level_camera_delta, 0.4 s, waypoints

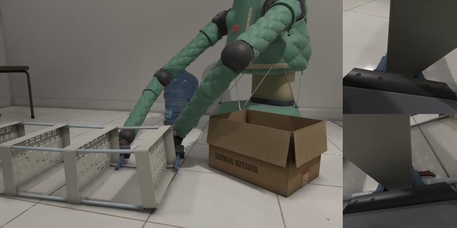R -273 444 1066, -18 43 -89, -98 1 21, 47. L -11 426 1001, -12 40 -91, -98 12 18, 47. Camera 461, 0 19 98, 100 1 0

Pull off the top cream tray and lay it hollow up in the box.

R502500498498502501529 L497500501499497501529
